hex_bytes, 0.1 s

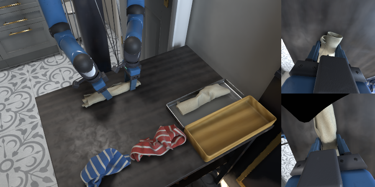R -167 775 674, 27 95 14, 46 0 -89, 52. L -57 777 734, -9 99 -5, 46 0 -89, 50. Base. Camera 790, 0 76 65, 100 1 0

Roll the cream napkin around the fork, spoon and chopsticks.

8008008008008008007B1800800800800800800806800800800
